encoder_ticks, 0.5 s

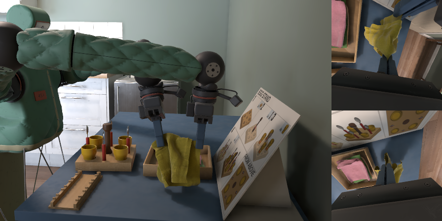R joints 118 45 -123 75 -68 87 16, 909 -443 141, -6 -1 -100, 13 -99 0, 2. L joints 106 -12 -100 66 97 -62 89, 801 -452 137, 27 -33 -91, 12 -92 37, 2. Torso joints 463. Base. Camera 994 -1276 419, -21 95 -22, 98 22 2
3387,2557,650,2901,1280,3033,2228,2,3251,1913,914,2796,3155,1342,3060,2,463,0,0,2048

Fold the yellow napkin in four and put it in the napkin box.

3384,2550,653,2920,1278,3026,2252,5,3253,1942,910,2840,3147,1350,3077,0,463,0,0,2048
